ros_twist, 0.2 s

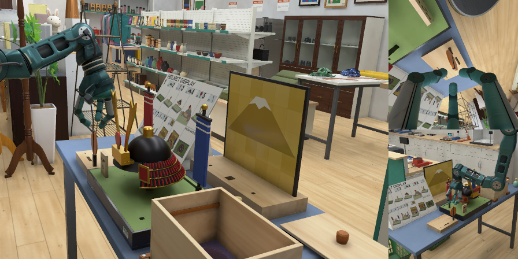R 423 62 930, 8 30 -95, -35 90 25, 28, tips 0 -23 152, 19 11 152, -19 11 152. Base. Camera -60 -944 1208, 63 73 -26, 77 -64 5

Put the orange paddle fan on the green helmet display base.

twist: {linear: {x: 0.003, y: 0.007, z: -0.011}, angular: {x: 0.13, y: 0.07, z: -0.08}}
gripper: {position: 0.028}
thumb: {thumb_x: 0.000, thumb_y: 0.000, thumb_z: 0.000}
index: {index_x: 0.000, index_y: 0.000, index_z: 0.000}
middle: {middle_x: 0.000, middle_y: 0.000, middle_z: 0.000}
cmd_vel: {linear: {x: 0.000, y: 0.000}, angular: {z: 0.00}}
